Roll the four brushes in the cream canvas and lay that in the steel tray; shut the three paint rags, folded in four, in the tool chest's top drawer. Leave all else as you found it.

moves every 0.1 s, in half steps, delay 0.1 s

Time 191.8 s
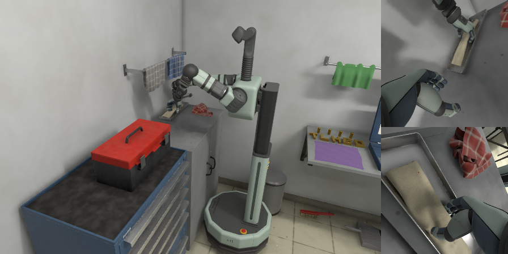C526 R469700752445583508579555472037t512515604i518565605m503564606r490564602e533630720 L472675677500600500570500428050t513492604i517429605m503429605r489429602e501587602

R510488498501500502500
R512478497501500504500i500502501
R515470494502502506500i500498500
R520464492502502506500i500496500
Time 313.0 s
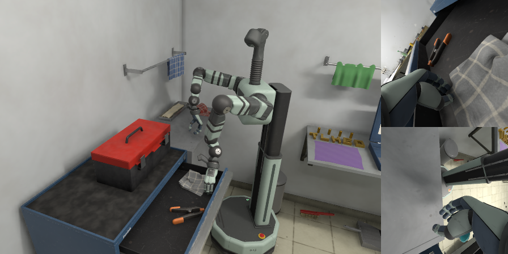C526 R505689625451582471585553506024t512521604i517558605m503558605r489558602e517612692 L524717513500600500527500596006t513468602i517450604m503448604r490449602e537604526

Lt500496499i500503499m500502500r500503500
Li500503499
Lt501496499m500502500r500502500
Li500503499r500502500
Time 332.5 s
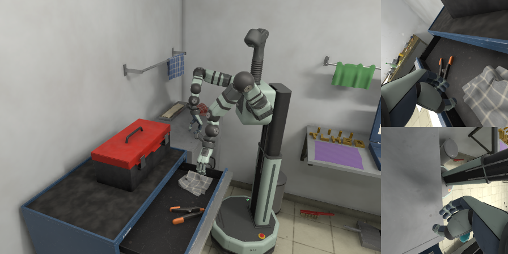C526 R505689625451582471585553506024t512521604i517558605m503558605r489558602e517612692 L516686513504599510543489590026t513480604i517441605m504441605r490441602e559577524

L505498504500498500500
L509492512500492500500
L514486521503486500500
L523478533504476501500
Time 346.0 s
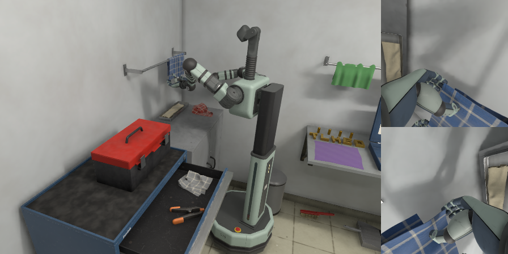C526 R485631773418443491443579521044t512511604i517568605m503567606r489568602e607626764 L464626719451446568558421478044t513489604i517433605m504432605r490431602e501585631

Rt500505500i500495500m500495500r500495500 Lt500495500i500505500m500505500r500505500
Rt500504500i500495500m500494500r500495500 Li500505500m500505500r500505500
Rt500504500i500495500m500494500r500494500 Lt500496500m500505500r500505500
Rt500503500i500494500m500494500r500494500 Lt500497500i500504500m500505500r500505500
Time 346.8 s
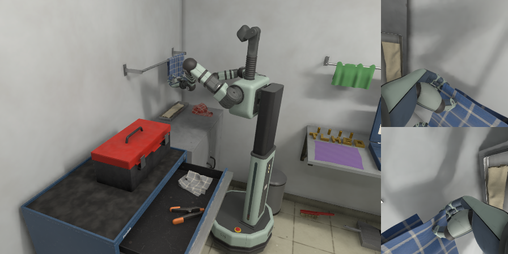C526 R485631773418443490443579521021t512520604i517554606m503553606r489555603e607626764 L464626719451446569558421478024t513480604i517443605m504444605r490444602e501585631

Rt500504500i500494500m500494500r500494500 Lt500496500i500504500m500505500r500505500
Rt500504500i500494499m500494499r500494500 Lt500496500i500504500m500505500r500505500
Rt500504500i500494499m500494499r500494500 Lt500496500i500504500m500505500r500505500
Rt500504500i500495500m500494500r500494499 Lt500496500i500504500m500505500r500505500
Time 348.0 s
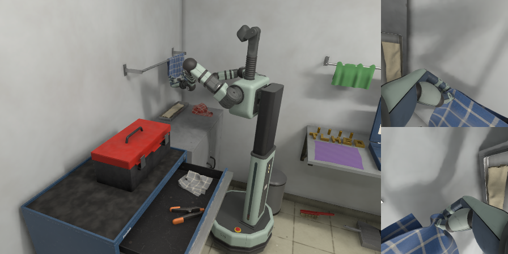C526 R485631773418443491443579521000t513531606i518542606m503539606r489539602e607626764 L464626719451446569558421478000t513470605i517457606m503460606r490461603e501585631

Rt501513496i499492497m501496498 Lt500495498i500502499m500503498
Rt501516494i499490496m501495497 Lt501490496i499505498m500504497
Ri499490496 Lt501485495i499508497m500506497
Lt501484495i499508497
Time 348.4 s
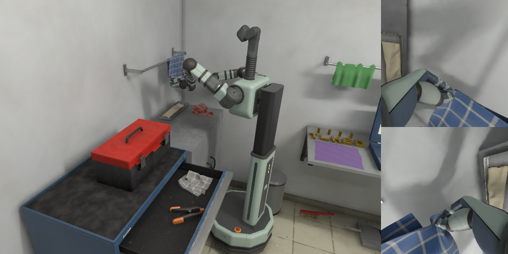C526 R485631773418443490443579521000t513532606i518542605m503539606r489539602e607626764 L464626719451446569558421478000t512468605i518458605m502461606r490462602e501585631

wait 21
R502498496
hold
R503498498
hold
hold
hold
hold
hold
R508490494498500497500 L509494495499500496500
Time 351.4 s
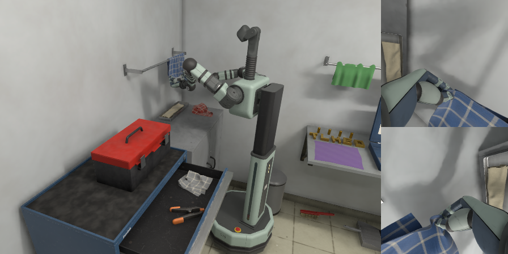C526 R485631773418443490443579521000t513532606i518542605m503539606r489539602e608626764 L464626719451446568558421478000t512468605i518458605m502462606r490462602e501585631

R518482491497500492500 L518490491498500491500
R529472485496500488500 L529482485496500488500
R535466483495500484500 L536478482493500485500
R538462483494500482500 L539474482494500482500
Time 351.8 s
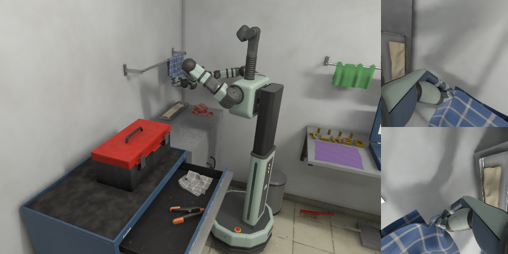C526 R488628771415447492447582520000t513532606i518542605m503538606r489539602e612622765 L467625718448450570553418480000t512468605i518458605m502462606r490462602e499585628

R539464485492500481500 L538474483494498482500
R536464484492500481500 L538476483494500482500
R536464484492500481500 L538476483495500484500
R535462483492500481500 L535470483494500482500
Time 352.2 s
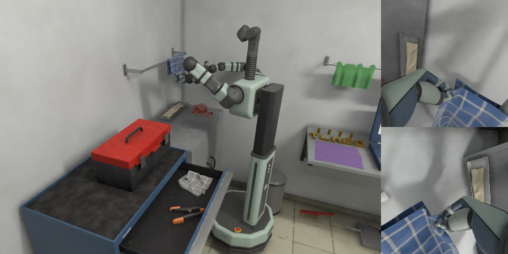C526 R497620768408460495460591514000t513532606i518541605m503538606r489539602e621612764 L476620715442462572540410485000t513468605i518458605m502462606r490462602e502579625

R535458483492502481500 L532466483492502483500
R534454481492504481500 L528462483492502483500
R532454483492504481500 L523458484492504481500
R531454481492504481500 L522456486492504481500
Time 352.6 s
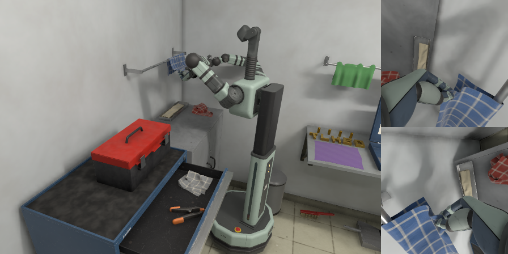C526 R504612766404472498472595510000t513532606i518541605m503538606r489539602e624606763 L482614712439472574530405489000t513468605i518458606m502462606r490462602e505575621

R532454483491504479500e496464488 L522456486492504481500
R532454483491504479500 L523456484492504481500
R533456484492504481500 L523456484491504482500
R532458483494504482500 L523458484491504482500
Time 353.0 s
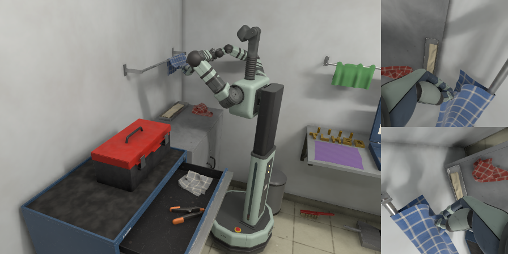C526 R510603763401487502487599505000t513532606i518541605m503538606r489539602e624598760 L487605710438486577515401494000t513468605i518458606m502462606r490462602e508571614

R531462481494506482500 L523460484494504482500
R530468477493506485500 L522464483493506485500
R528472478493504488500 L520468480493506485500
R528476478493504488500 L520472480493506485500
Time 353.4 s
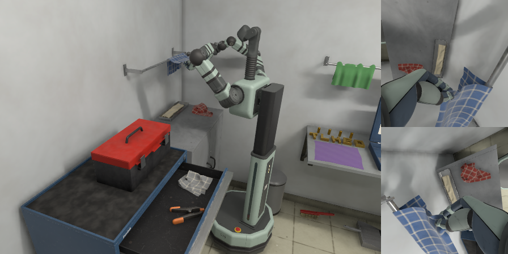C526 R517596760400499506499600500000t513532606i518541605m503538606r489539602e624590757 L492597707440498580502400499000t513468605i518458606m502462606r490462602e511568609

R528476478495506487500 L520474480493506488500
R527474476496506488500e504464476 L520474480493506488500
R529476475494506489500e509462473 L520472480493506488500
R529478475494506489500e509464473 L520476477494506489500
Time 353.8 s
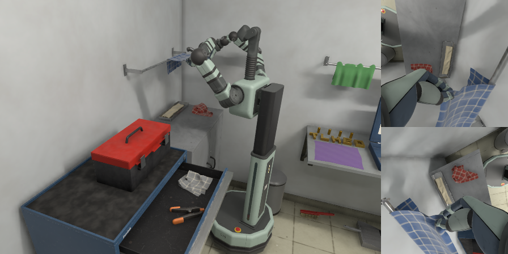C526 R523591756401509510508600495000t513532606i518541605m503538606r489539602e625583752 L496592703444509582491400505000t513468605i518458606m502462606r490462602e512567606

R527480476494504489500e507466474 L517482476494504489500
R523486474494504489500e507470474 L514488476494506489500
R520492474495506491500 L512492473494506489500
R519496472495506491500 L511496471494506489500
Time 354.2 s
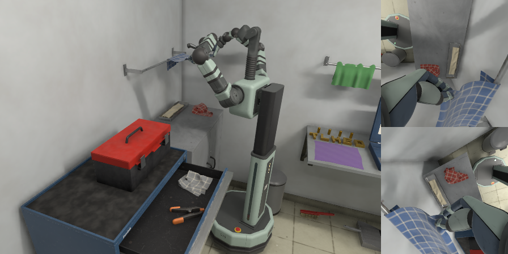C526 R529588751402517513516598490000t513532606i518541605m503538606r489539602e627576747 L500588699449517584483402510000t513468605i518458606m502462606r490462602e514566603

R518496471495504491500e502482483 L511496471494506489500
R518498471494504492500e507480479 L511498471494506489500
R521498471494506492500 L511498471493506491500m502504497
R521498471495506491500 L508504471493504491500
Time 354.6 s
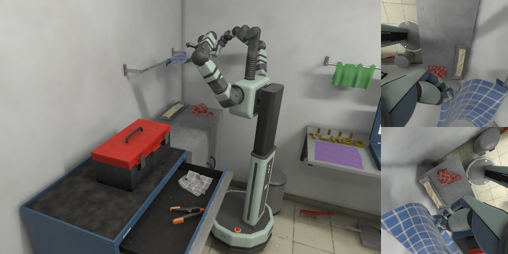C526 R533587745404524516522597486000t513532606i518541605m503538606r489539602e629572743 L502588694454525585476404515000t513468605i518458606m502461606r490462602e513566599

R519498472495504491500 L502512470494504492500e499504476
R513506472494504492500e500488487 L495524471494504492500e493510472
R507514469494504492500e503490488 L489532470497502492500e485518474
R503526468495504494500e498494494 L487536470497502492500
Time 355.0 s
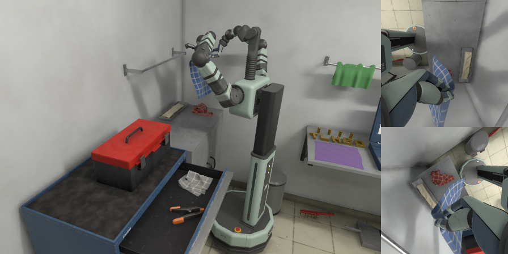C526 R536588739407531518527594481000t513532606i518541605m503539606r489539602e629569740 L503590688459532586471407521000t513468605i518458606m503460606r490462603e513567595

R497534467495504494500 L487538470495502494500
R495540468495504494500 L487538470495502494500
R494542467494504492500 L488538471495502494500
R494542467494504492500 L488538471495504494500
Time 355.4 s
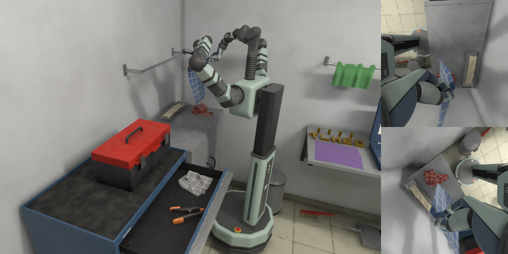C526 R535596731409537520532592477000t513532606i518541605m503539606r489539602e627569739 L500599682463537585466409524000t513468605i518458606m503460606r490462603e508573588

R494542467495502494500e474510513 L488538471495504494500
R493542468495502494500 L489540473495502494500
R492544471495502494500 L491542479496500495500
R493546478496502495500 L493544485498500497500
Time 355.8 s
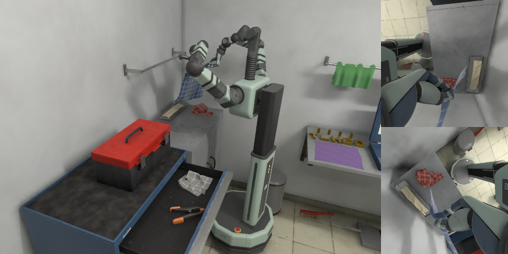C526 R534604725411542520536589473000t513532606i518541605m503539606r489539602e623570741 L498607677466541585463411528000t513468605i518458606m503460606r490462603e506577584

R494548482495500497500 L496544488498500497500
R495550484495500497500 L497544490496500495500
R496552488496500495500 L495544491496500495500
R494552489496498495500 L494544489498500497500
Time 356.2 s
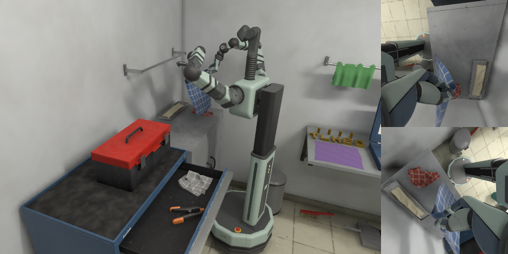C526 R532615721413546520539587470000t513532606i518541605m503539606r489539602e619572743 L496617674467544584460413530000t513468605i518458606m503460606r490462603e503582581

R494550489 L494542489496500498500
R497540490498500497500 L498534491
R499528493 L501524494499500498500
R502512496 L502512496
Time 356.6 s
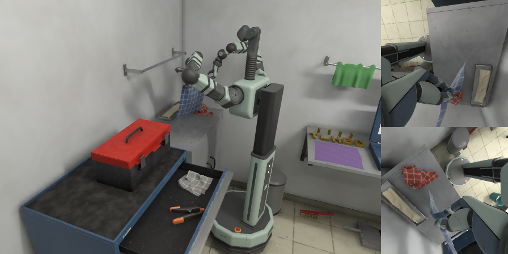C526 R530626719415549518542585468000t513532606i518541605m503539606r489539602e615575745 L494627672468546583458415532000t513468605i518458606m503460606r490462603e500587579

hold
hold
hold
hold
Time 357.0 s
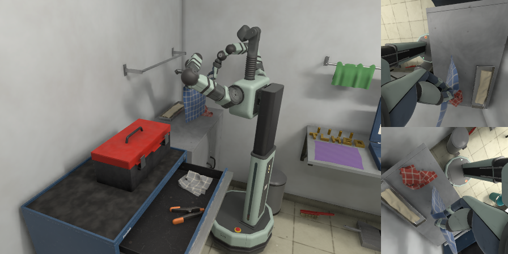C526 R530627719415549518542585468000t513532606i518541605m503539606r489539602e614575745 L494628672469547583458415532000t513468605i518458606m503460606r490462603e500587579

R502500499
L501500502
hold
hold
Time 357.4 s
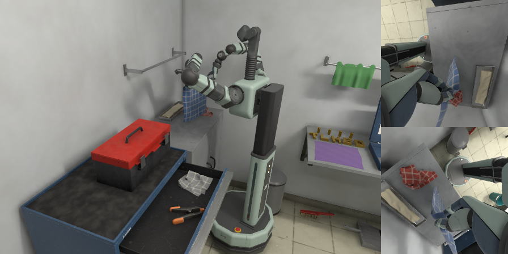C526 R530627719415549518542585468000t513532606i518541605m503539606r489539602e614575745 L494628672469547583458415532000t513468605i518458606m503460606r490462603e500587580

L503498500
hold
hold
hold
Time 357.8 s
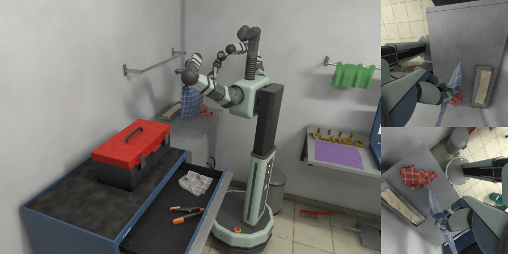C526 R530627719415549518542585468000t513532606i518541605m503539606r489539602e614575745 L494628672469547583458415532000t513468605i518458606m503460606r490462603e500587580

B498501502
B490505512
B477511529
R507496490500500500500 B463517545
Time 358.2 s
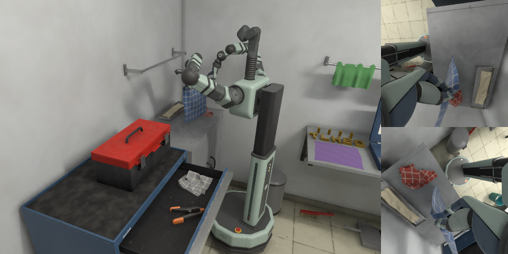C526 R529628717415549517542585468000t513532606i518541605m503538606r489539602e614575744 L494628671468547582457415532000t513468605i518458606m503460606r490462603e501587577

R508492480 B453522557
R507492481 B449524562
B450523561
B457520553
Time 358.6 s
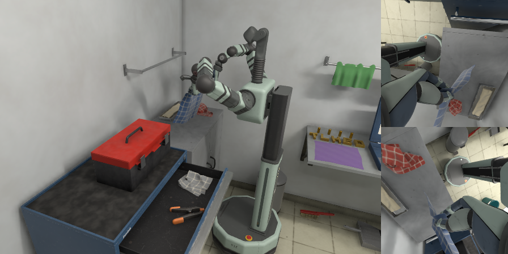C526 R529627685413549503547585476000t513532606i518541605m503538606r489539602e607575727 L502627633455546576453415524000t513468605i518458606m503460606r490462603e523587543

B467515540
B481508523
hold
hold
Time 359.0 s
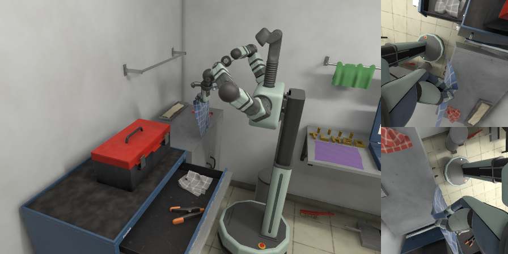C526 R532627661413549493549585481000t513532605i518541605m503538606r489539602e604576713 L511627606446546570451415518000t513468605i518458606m503460606r490462603e543587521

hold
hold
hold
hold
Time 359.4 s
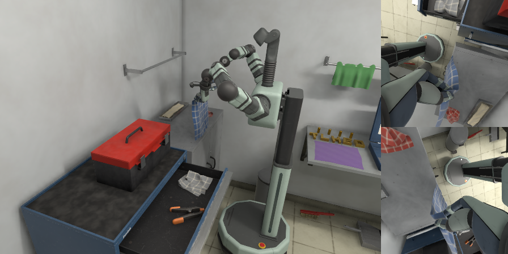C526 R530628663413549492550584481000t513532605i518541605m503538606r489539602e604575713 L509628608446547570450415519000t513468605i518458606m503460606r490462603e543587521

hold
hold
hold
hold
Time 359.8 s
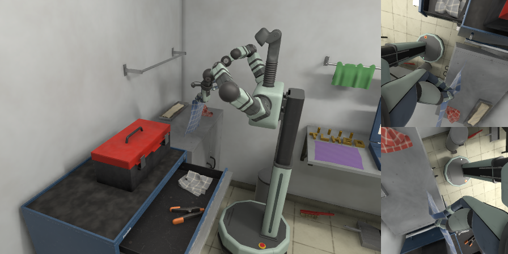C526 R531627662413549493550585481000t513532605i518541605m503538606r489539602e604575713 L511627607446546570451415518000t513468605i518458606m503460606r490462603e543587520

hold
hold
hold
hold
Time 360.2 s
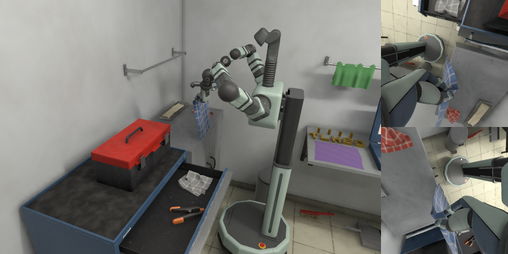C526 R531627662413549493550585481000t513532605i518541605m503538606r489539602e604575713 L510628607446547570450415518000t513468605i518458606m503460606r490462603e543587520

hold
hold
hold
hold
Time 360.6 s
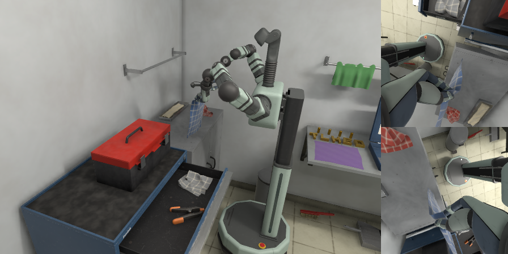C526 R531627662413549493550585481000t513532605i518541605m503538606r489539602e604575713 L510628607446547570450415518000t513468605i518458606m503460606r490462603e543587521

hold
hold
hold
hold
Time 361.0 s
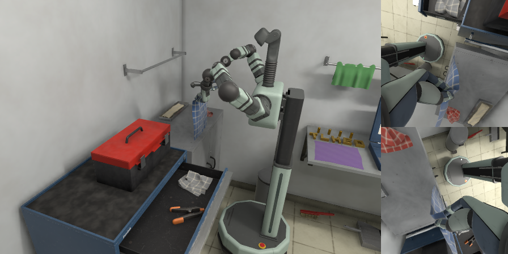C526 R531627662413549493550585481000t513532605i518541605m503538606r489539602e604575713 L510628607446547570450415518000t513468605i518458606m503460606r490462603e543587521

hold
hold
hold
hold
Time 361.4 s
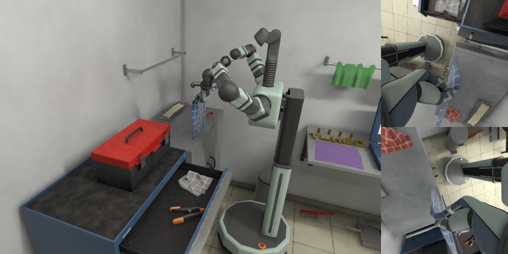C526 R531627662413549493550585481000t513532605i518541605m503538606r489539602e604575713 L510628607446547570450415518000t513468605i518458606m503460606r490462603e543587521

hold
hold
hold
hold
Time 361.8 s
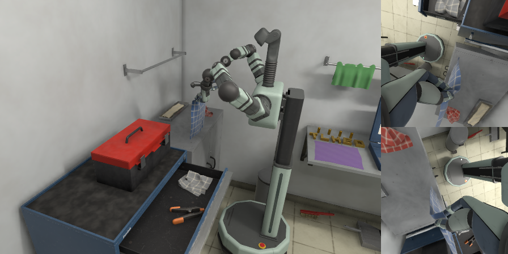C526 R531627662413549493550585481000t513532605i518541605m503538606r489539602e604575713 L510628607446547570450415518000t513468605i518458606m503460606r490462603e543587521

hold
hold
hold
hold
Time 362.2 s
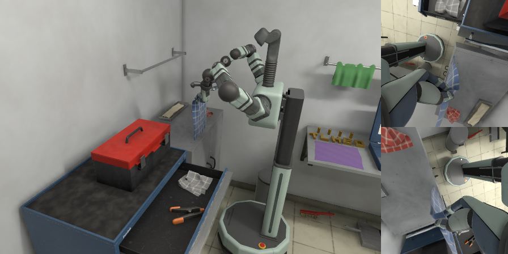C526 R531627662413549493550585481000t513532605i518541605m503538606r489539602e604575713 L510628607446547570450415518000t513468605i518458606m503460606r490462603e543587521

hold
hold
hold
hold
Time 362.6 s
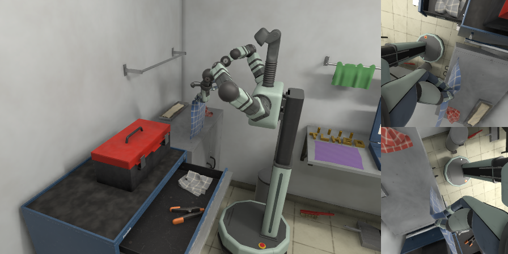C526 R531627662413549493550585481000t513532605i518541605m503538606r489539602e604575713 L510628607446547570450415518000t513468605i518458606m503460606r490462603e543587521

hold
hold
hold
hold
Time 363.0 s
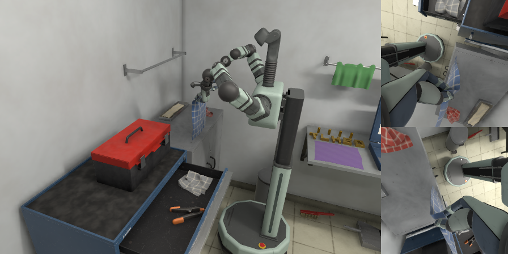C526 R531627662413549493550585481000t513532605i518541605m503538606r489539602e604575713 L510628607446547570450415518000t513468605i518458606m503460606r490462603e543587521

hold
R507502497500496500500 L507502495
R512506493499494498500 L512506491499502498500
R517512489499490498500 L515512488
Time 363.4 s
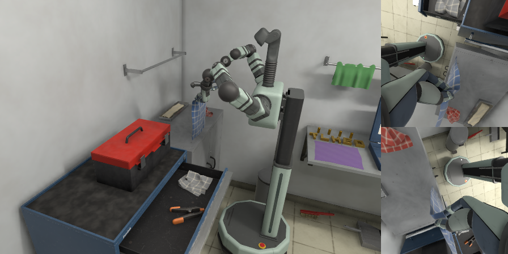C526 R531628662413549492550585482000t513532605i518541605m503538606r489539602e604575713 L511628607446547570450415518000t513468605i518458606m503460606r490462603e543588520

R518514486499486498500 L518516486499502498500
R520516486499484498500 L520518484499502496500
R521516488499486498500 L518518485499502496500
R520520490499488498500 L515520490
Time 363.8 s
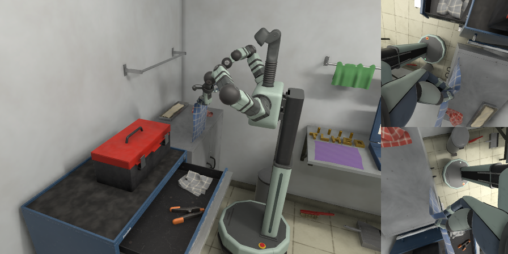C526 R535631659416551482553584487000t513532605i518541605m503538606r489539602e605577715 L514632604448549570449416520000t513468605i518458606m503460606r490462603e544591516

R516522492499490498500 L512522493499502498500
R510526494 L509526495
R506528498 L504528499
R504530499 L502528499
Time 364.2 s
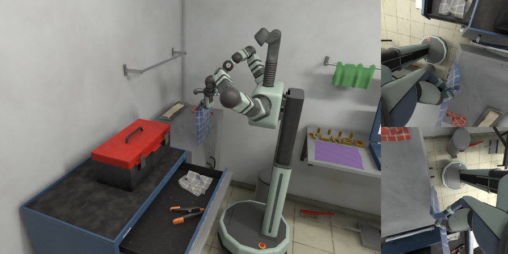C526 R538636657417552478555583490000t513532605i518541605m503538606r489539602e604579716 L516636602450549571448417521000t513468605i518458606m503460606r490462603e544593515

R503528501499500498500 L501526502
R497524503 L493522505499500498500
R490520506499502498500 L484516508
R479516508499504496500 L478514509499500496500
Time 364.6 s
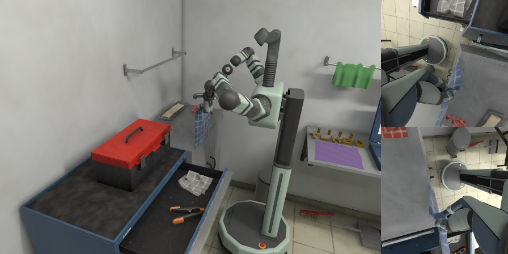C526 R537642657418552478555583489000t513532605i518541605m503538606r489539602e602581717 L515642603450550571448417521000t513468605i518458606m503460606r490462603e543595515

R474512510498504494500 L474512510498500494500
R470512512500504494500 L472512511498500494500
R470510512500504496500 L473510513497500497500
R473512513499504496500 L475512512497500497500
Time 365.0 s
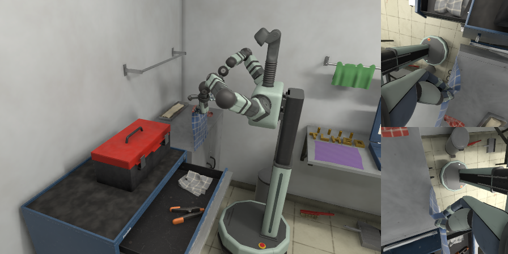C526 R531645659419555479558580487000t513532605i518541605m503538606r489539602e598582716 L509646605452553570445420522000t513468605i518458606m503460606r490462603e539594519

R475516512499506496500 L475516512499500496500
R475520512499506496500 L474522510499500496500
R474524510499504496500 L474524510
R474528510499504498500 L474526510499498498500
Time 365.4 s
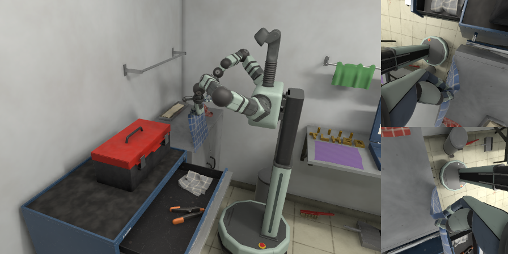C526 R525649662420558482560578484000t513532605i518541605m503538606r489539602e593584714 L503649607453555569442422523000t513468605i518458606m503460606r490462603e536594523

R474530510499504498500 L474528510499498496500
R474528510499504496500 L475528512499500496500
R475528512499504496500 L475528512499500496500
R475530512499504498500 L475528512
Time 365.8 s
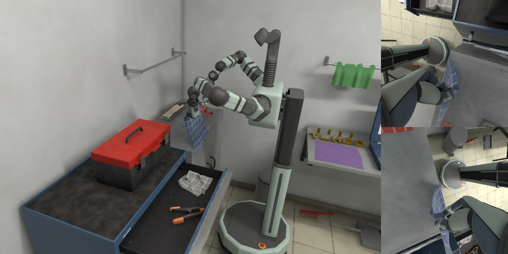C526 R519655664422560484562576482000t513532605i518541605m503538606r489539602e588587713 L496656610454557568440423524000t513468605i518458606m503460606r490462603e532595528

R473530513499504498500 L476530511499500498500
R474530510499504496500 L476530509499500496500
R474528510499504496500 L474528510499500496500
R474530510499504496500 L475528512
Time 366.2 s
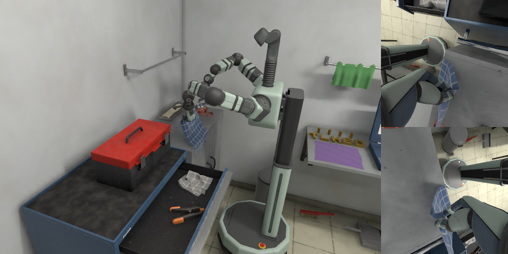C526 R512662667423562485563575479000t513532605i518541605m503538606r489539602e583590711 L490663612456559568438425524000t513468605i518458606m503460606r490462603e528597533

R474530510499504498500 L475528512499500498500
R475528512499504498500 L474528510499500496500
R475528512499504496500 L476528509499500496500
R474528510499504496500 L476528511499500496500
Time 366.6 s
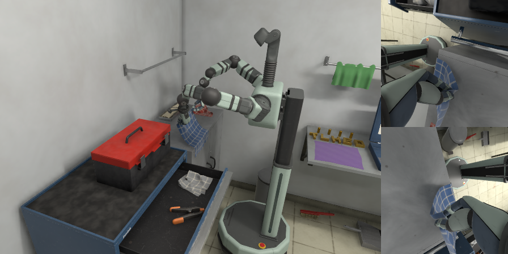C526 R505670669424564487565572477000t513532605i518541605m503538606r489539602e576595708 L483670615458561567436427525000t513468605i518458606m503460606r490462603e524600540

R476528509499504498500 L476528511
R480524510499504498500 L479522508499500498500
R488516507 L487514505
R494506502500502500500 L495506504
